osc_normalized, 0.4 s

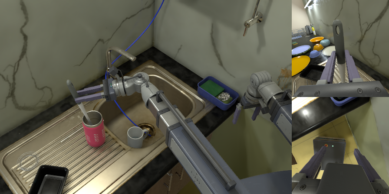R 456 -138 904, 0 0 -100, 0 -100 0, 80. L 554 538 1105, 6 99 -16, 100 -6 -1, 24. Camera -231 481 1921, 66 -17 -74, -23 -97 2

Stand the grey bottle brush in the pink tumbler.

[0.000, 0.000, 0.000, 0.000, 0.000, 0.000, -1.00, 0.006, 0.097, -0.166, -0.183, 0.016, 0.003, 1.00]
